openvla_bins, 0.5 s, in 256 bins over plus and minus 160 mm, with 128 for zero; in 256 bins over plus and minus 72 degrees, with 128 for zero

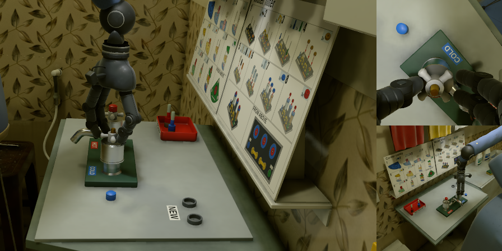R -179 15 1081, -10 94 32, -81 -27 52, 42, tips 0 -33 176, 15 31 178, -15 31 178. Camera 510, 10 -94 -33

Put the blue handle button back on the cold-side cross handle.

129 114 123 128 128 128 67 128 130 128 128 125 128 128 125 128
